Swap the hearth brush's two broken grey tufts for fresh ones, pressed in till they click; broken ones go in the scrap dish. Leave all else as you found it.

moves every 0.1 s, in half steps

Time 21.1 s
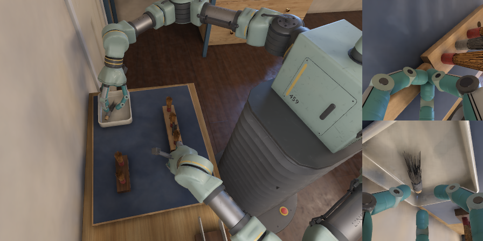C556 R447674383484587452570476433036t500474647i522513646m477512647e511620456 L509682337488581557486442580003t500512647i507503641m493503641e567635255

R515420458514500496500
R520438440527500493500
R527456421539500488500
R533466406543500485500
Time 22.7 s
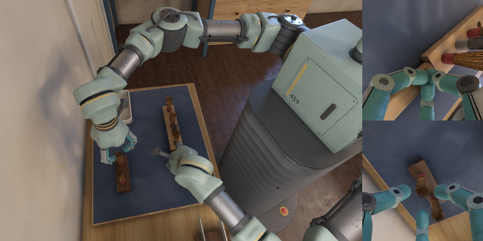C556 R463659330500600500568500426036t500474647i522513646m477512647e499599391 L509682337488581557486441580003t500513647i507503641m493504641e567635255

hold
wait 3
R499498502
R498498503
hold
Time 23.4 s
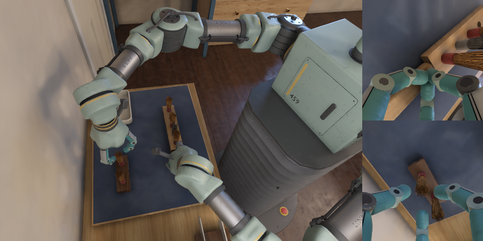C556 R463659330500600500568500426036t500474647i522513646m477512647e499599391 L509682337488581557486441580003t500513647i507503641m493504641e567635255

hold
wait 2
R502514501
R503530502
R503558502
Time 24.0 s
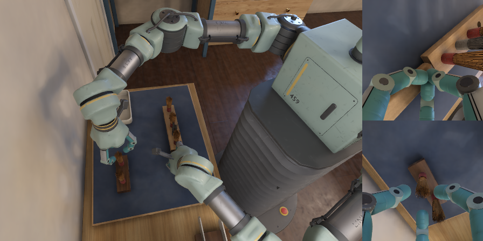C556 R463660330500600500568500426036t500474647i522513646m477512647e499600391 L509682337488581557486441580003t500513647i507503641m493504641e567635255

R502576501
R502584501
R502578501t500505500i497498500m505498500
R502562501t500506500i496498500
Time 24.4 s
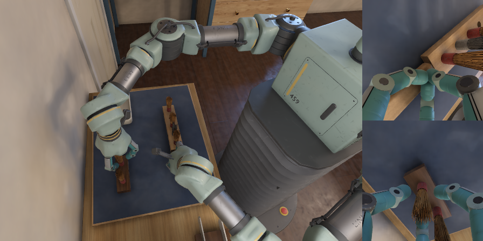C556 R463673330500600500568500426034t500475647i522512646m478512647e498608391 L509682337488581557486441580003t500513647i507503641m493504641e567635255

R502546501t500506500i496498500m505497500
R502528501t500506500i496498500m505497500
R500512500t500506500i496498500m505497500
Rt500506500i496498500m505497500
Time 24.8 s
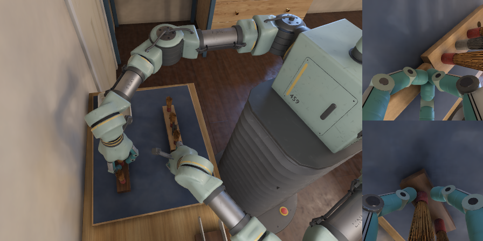C556 R463680330500600500568500426020t500483647i517510647m485509647e498612391 L509682337488581557486441580003t500513647i507503641m493504641e567635255

Rt500506500i496497500m505497500
Rt500506499i496497500m506497499
Rt500501499i496497500m501499499
Rt500509495i490494494m512493493
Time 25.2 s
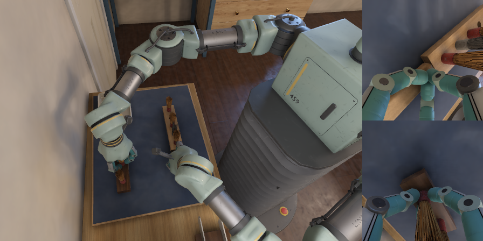C556 R463680330500600500568500426014t500487647i514508647m487508648e498612391 L509682337488581557486441580003t500513647i507503641m493504641e567635255

Rt500518490i479488486m522487485
R502494501m523487485
R502476501m522488486
R501456510
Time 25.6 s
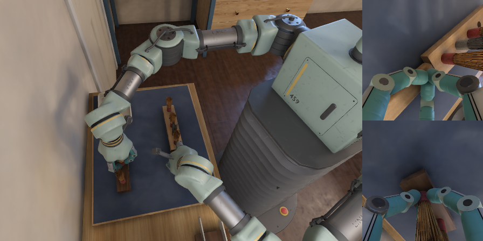C556 R463679330500600500568500426011t500488646i513507646m488506647e498612391 L509682337488581557486441580003t500513647i507503641m493504641e567635255

R500434532
R497430565501500498500
R495448601
R495470629
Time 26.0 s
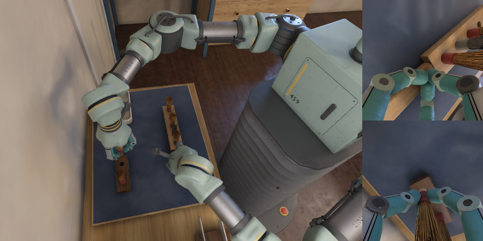C556 R463669338500600500568500426010t500488646i513507646m488506647e497605399 L509682337488581557486441580003t500513647i507503641m493504641e567635255

R501490643501502498500
R514498644
R542504632
R572508615
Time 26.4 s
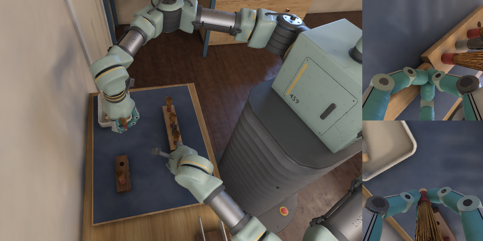C556 R464668361500600500567500426010t500488646i513507646m488506647e498604422 L509682337488581557486442580003t500513647i507503641m493504641e567635255

R605514586501500498500
R625518560i479489486m523488485
R632522539t500519489i477487483m525487482
R625520528t500521488i474486481m528485480
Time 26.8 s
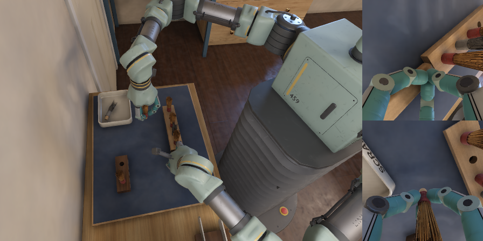C556 R482671373500600500567500426010t500488646i513507646m488506647e503606439 L509682337488581557486442580003t500513647i507503641m493504641e567635255

R605516521t500522486i473485479m529485478
R588512516t500521487i474485480m529485479
R567508511t500519489i476486483m526487482
R551506508t500515492i480489487m522489486
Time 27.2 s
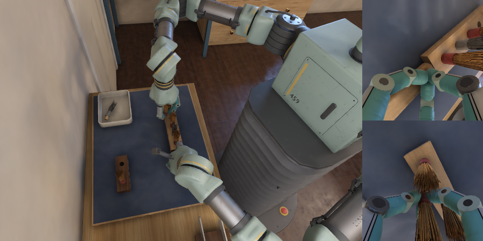C556 R498673376500600500567500426010t500489646i513508646m488506647e505608445 L509682337488581557486442580003t500513647i507503641m493504641e567635255

R531502506
hold
hold
hold
hold
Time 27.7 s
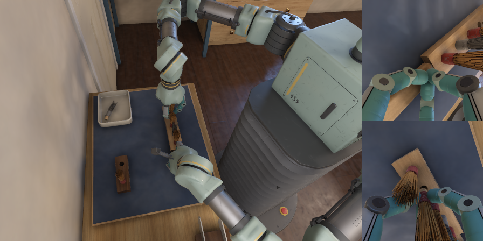C556 R501674377501600501567500426010t500489646i513508646m488506647e506609446 L509682337488581557486442580003t500513647i507503641m493504641e567635255

hold
R501498498
R502498497
hold
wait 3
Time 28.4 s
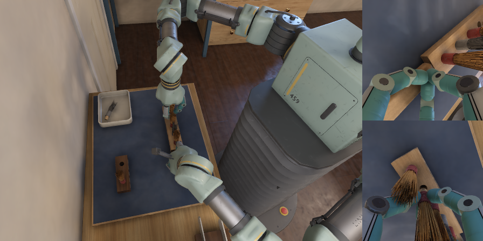C556 R502674377501600501567500426010t500489646i513508646m488506647e505609446 L509682337488581557486442580003t500513647i507503641m493504641e567635255

R500502500499500497500
R500506500501498494500
R498508499
R498510499501498494500
